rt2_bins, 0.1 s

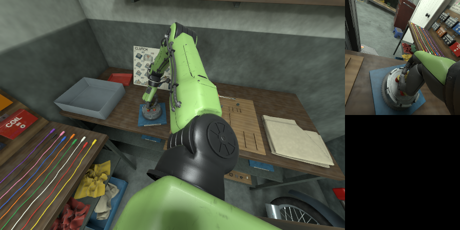R 393 -472 100, -11 -1 -99, 26 97 -4, 2, tips 18 34 107, 18 56 108, 7 45 62, -10 43 56. Base. Head -66 52. Camera 81 -69 652, 25 -56 -79, -91 -41 0

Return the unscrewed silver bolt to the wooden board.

0 128 129 127 128 128 128 254 128 128 128 128 128 128 128 128 128 128 128 128 128 128 128 128 128
